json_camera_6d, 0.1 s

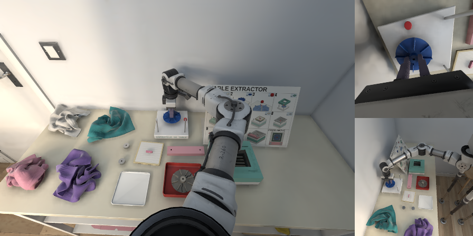R -30 -25 863, 0 70 71, -1 71 -70, 22. Base. Head 2 46. Camera 678, 0 -70 -72
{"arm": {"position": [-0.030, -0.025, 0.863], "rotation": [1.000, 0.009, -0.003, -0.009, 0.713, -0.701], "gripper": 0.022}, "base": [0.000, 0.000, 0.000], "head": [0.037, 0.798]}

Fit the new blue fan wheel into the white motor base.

{"arm": {"position": [-0.031, -0.016, 0.872], "rotation": [1.000, 0.008, -0.003, -0.008, 0.713, -0.701], "gripper": 0.012}, "base": [0.000, 0.000, 0.000], "head": [0.036, 0.797]}
